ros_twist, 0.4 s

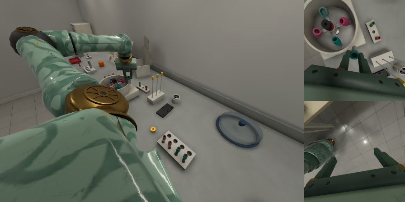R 199 -677 196, 0 0 -100, 0 -100 0, 110. L 232 661 200, 4 27 -96, 96 -29 -4, 25. Base. Head 65 43. Camera 122 75 527, 31 66 -68, 91 -42 0

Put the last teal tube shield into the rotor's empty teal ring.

right_twist: {linear: {x: 0.000, y: 0.000, z: 0.000}, angular: {x: 0.00, y: 0.00, z: 0.00}}
right_gripper: {position: 0.110}
left_twist: {linear: {x: -0.111, y: 0.221, z: 0.010}, angular: {x: 0.28, y: 0.02, z: 0.53}}
left_gripper: {position: 0.020}
cmd_vel: {linear: {x: 0.000, y: 0.000}, angular: {z: 0.000}}
head: {pan: 0.00, tilt: 0.00}
